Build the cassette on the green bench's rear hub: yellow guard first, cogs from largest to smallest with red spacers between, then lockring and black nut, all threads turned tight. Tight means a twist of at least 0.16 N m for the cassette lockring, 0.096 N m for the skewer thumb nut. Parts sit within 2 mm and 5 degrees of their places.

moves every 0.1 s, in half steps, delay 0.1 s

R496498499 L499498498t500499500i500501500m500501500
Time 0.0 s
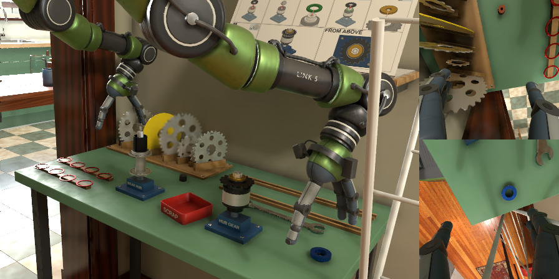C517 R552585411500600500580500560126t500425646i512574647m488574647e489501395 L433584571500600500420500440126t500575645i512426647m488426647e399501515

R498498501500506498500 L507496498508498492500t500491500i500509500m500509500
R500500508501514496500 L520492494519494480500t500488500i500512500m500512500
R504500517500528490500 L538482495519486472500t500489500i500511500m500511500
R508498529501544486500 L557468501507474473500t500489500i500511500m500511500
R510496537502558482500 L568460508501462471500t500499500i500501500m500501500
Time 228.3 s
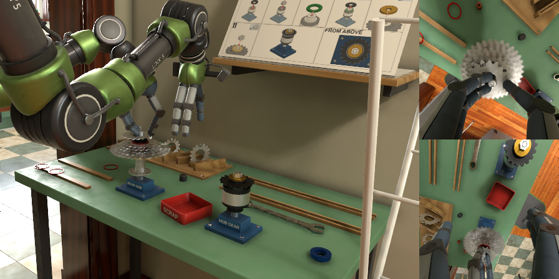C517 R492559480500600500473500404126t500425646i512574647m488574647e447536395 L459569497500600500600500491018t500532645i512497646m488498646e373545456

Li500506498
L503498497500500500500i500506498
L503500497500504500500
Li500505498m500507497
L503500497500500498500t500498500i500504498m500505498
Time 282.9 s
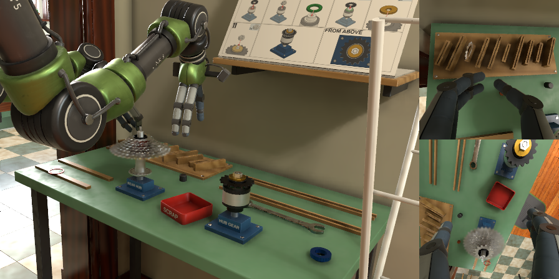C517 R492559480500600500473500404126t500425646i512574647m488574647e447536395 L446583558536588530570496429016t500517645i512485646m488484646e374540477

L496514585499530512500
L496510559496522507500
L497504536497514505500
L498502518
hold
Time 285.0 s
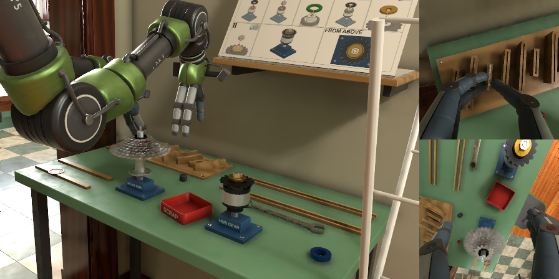C517 R492559481500600500473500404126t500425646i512574647m488574647e447536395 L448596578535591522553500415006t500512645i512489646m488488646e385522504

Lt500496500i500504500m500505500
Lt500499500i500504500m500505500
Lt500496498i500503499m500503499
Lt500487494i500508496m500508496
Lt500479488i500514492m500514492
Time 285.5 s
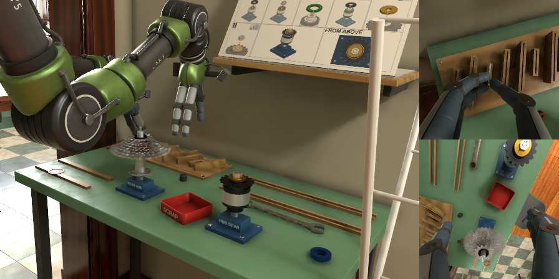C517 R492559481500600500473500404126t500425646i512574647m488574647e447536395 L448596578534592521553500415000t500508646i512492647m488492647e385522505

L500498498t500479488i500515492m500515492
L500490498i500516492m500516492
L500478498
L500462492499500498500
L503446480495498495500
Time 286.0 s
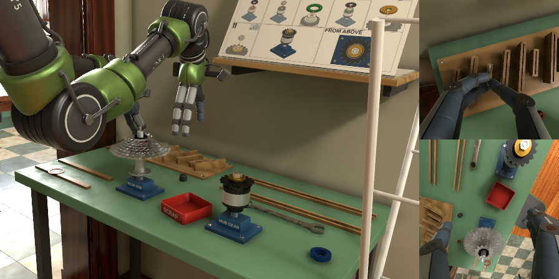C517 R492559481500600500473500404126t500425646i512574647m488574647e447536395 L448595578534592521553500415000t500506644i512493646m488493646e385522504

L508448457489494487500
L516464424477490476500
L515488397466486469500
L503504385457482465500
L482516393450478467500
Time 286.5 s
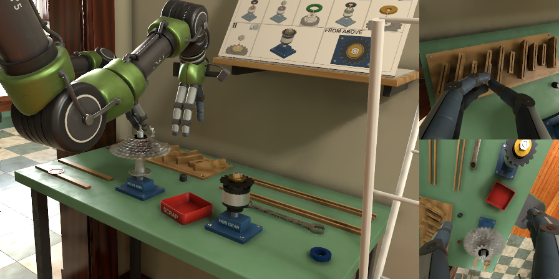C517 R492559481500600500473500404126t500425646i512574647m488574647e447536395 L451587568544589513556484419000t500506644i512493646m488493646e381530496

L461526406445474470500
L442532426443472474500
L430536442442470476500
L426536456444468478500
L427534462447468479500
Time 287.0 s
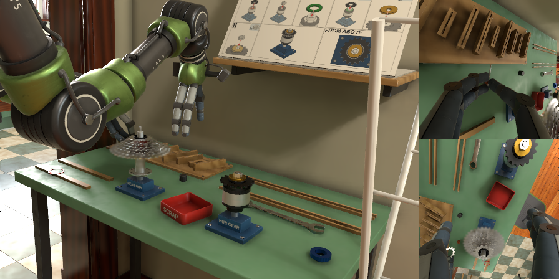C517 R492559481500600500473500404126t500425646i512574647m488574647e447536395 L443592548562578490562444445000t500506644i512493646m488493646e371538483

L438532469453472483500
L449532473462478487500
L465532481474484490500
L480534487485490494500
L491532494
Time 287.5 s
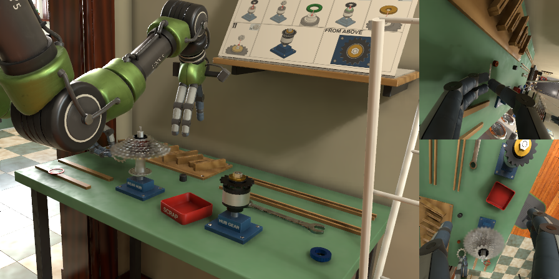C517 R492559480500600500473500404126t500425646i512574647m488574647e447536395 L431598542574565480561424478000t500506644i512493646m488493646e365540479

L497528497
L500518498t500490495i500509496m500509496
L503504497t500501500i500501500m500501500
L501496496t500502500i500499500m500499500
L492494498t500502500i500497500m500498500
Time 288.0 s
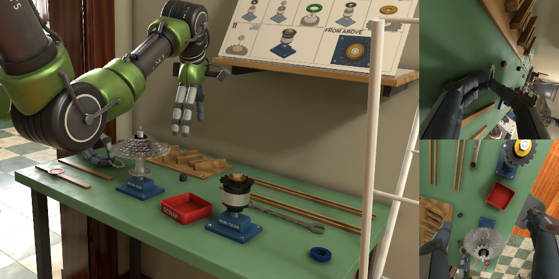C517 R492559481500600500473500404126t500425646i512574647m488574647e447536395 L430605541576562479560422484000t500506645i512492646m488492647e365539482

L483496502t500503500i500496500m500496500
L476494505t500506500i500495499m500495499
L476490505501500506500i500497500m500496500
L479482503504500517500m500498500
L484474500509502533500t500502501
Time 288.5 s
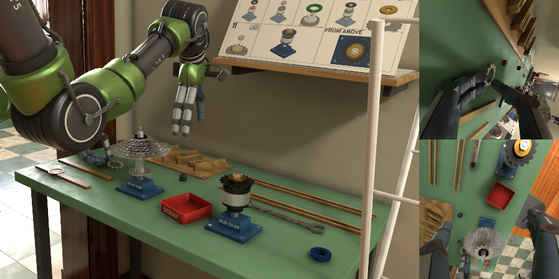C517 R492559481500600500473500404126t500425646i512574647m488574647e447536395 L427604542575563480560422483007t500512645i512488646m488488646e364539482

L489464502514502546500
L494460499517500558500
L494458499518500562500
L494456499520500564500
L494456501520500564500
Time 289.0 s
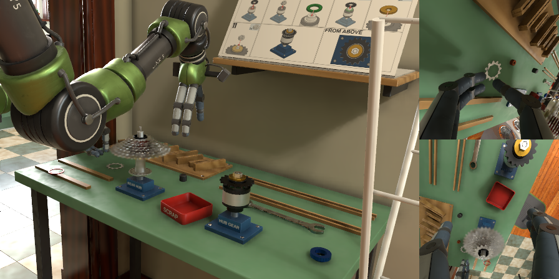C517 R492559480500600500473500404126t500425646i512574647m488574647e447536395 L424599543553584485580445478011t500515646i512486646m488486646e364543471

L496460501519498560500
L496464501516498553500
L496472499513500542500
L497478497509500531500
L494488492506496520500t500509500i500492500m500491500
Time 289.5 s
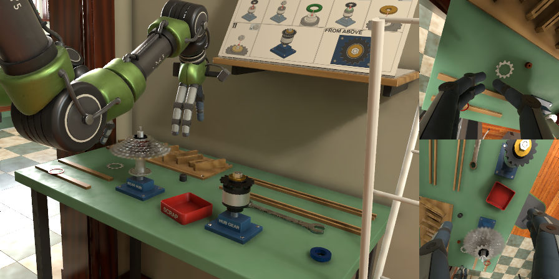C517 R492559481500600500473500404126t500425646i512574647m488574647e447536395 L421590544508600498596491474011t500515646i512486646m488486646e368543469

L487496487504488509500t500515500i500485500m500485500
L474506471503476505500m500486500
L459514455503460503500
L446520442503448503500t500503500
L440522434502438500500
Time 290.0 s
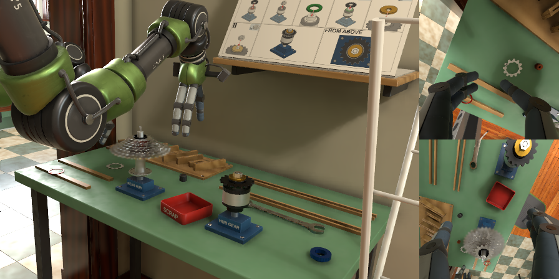C517 R492559481500600500473500404126t500425646i512574647m488574647e447536395 L417590540499600501599501486039t500529646i512473646m488472647e366545463

L436524431502436500500
L434524431500434498500
L438522434500440498500
L444520441499446498500
L455516454499458498500
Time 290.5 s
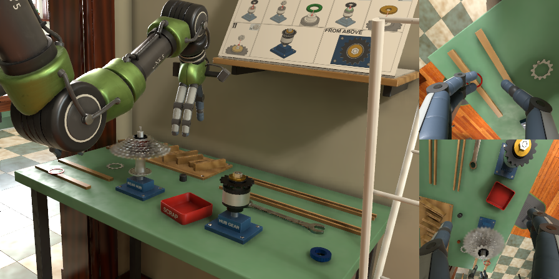C517 R492559480500600500473500404126t500425646i512574647m488574647e447536395 L404596526499600501595501532041t500530646i512471646m488471647e356546439

L469512468500470498500
L482506479500482500500
hold
hold
hold
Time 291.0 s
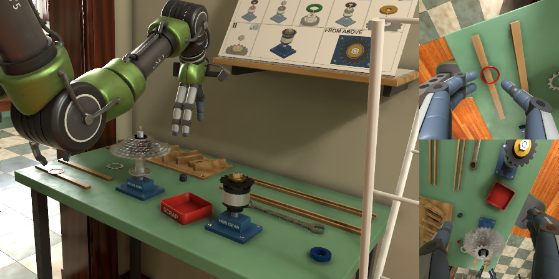C517 R492559480500600500473500404126t500425646i512574647m488574647e447536395 L398598519500600500585500552041t500530646i512471646m488471647e353544429

hold
L499508498
L500518498
L500526498
L500526498
